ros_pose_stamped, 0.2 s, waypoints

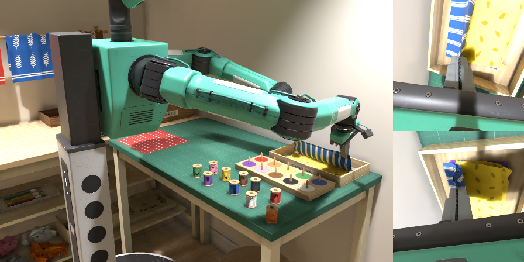R 702 -438 886, 36 18 -92, -92 -11 -38, 2. L 678 -229 887, 39 -11 -91, -92 -10 -38, 2. Base. Camera -410 -1254 1395, 49 81 -31, 85 -52 -2
right_pose: {position: {x: 0.7018, y: -0.4381, z: 0.8864}, orientation: {x: -0.741, y: 0.639, z: -0.077, w: 0.189}}
right_gripper: {position: 0.0017}
left_pose: {position: {x: 0.6778, y: -0.2295, z: 0.8871}, orientation: {x: -0.718, y: 0.664, z: -0.185, w: 0.095}}
left_gripper: {position: 0.0017}
base: {forward: 0.0000, left: 0.0000, turn_left: 0.000}

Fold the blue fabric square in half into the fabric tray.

right_pose: {position: {x: 0.6914, y: -0.4399, z: 0.8769}, orientation: {x: -0.742, y: 0.640, z: -0.074, w: 0.183}}
right_gripper: {position: 0.0003}
left_pose: {position: {x: 0.6671, y: -0.2301, z: 0.8779}, orientation: {x: -0.720, y: 0.664, z: -0.181, w: 0.089}}
left_gripper: {position: 0.0006}
